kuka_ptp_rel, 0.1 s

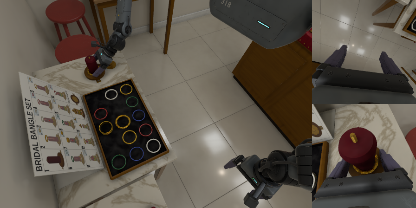R joints 24 72 -89 89 27 -30 -86, 419 -532 36, 72 -24 -65, -32 -95 0, 85. L joints 85 68 -100 122 -75 -10 -45, 376 326 228, 3 -4 -100, -12 -99 3, 94. Torso joints 633. Base. Camera 643 169 829, -37 -33 -87, -73 68 5

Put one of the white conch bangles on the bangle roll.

R: PTP_REL {A1 -0.53, A2 1.19, A3 -0.23, A4 2.21, A5 1.11, A6 -0.82, A7 -0.73}
